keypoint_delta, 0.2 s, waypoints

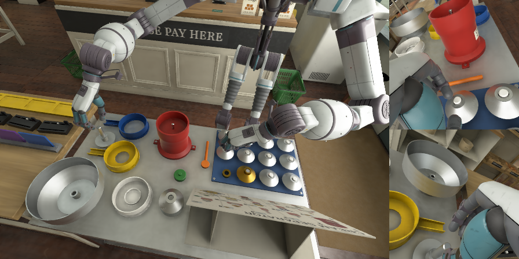R -387 587 524, -1 100 0, -53 -1 -85, 32, tips 22 32 153, 30 84 154, 6 84 154. L 184 647 448, -2 98 17, 99 0 14, 17, tips 24 -32 133, 26 -85 135, 8 -54 93. Camera 712, 2 77 64, 100 -3 0

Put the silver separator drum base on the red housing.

R500520500503500504498500496t500500500i500500500m500499500 L500500500504500501495500499t500500500i500500500m501500500
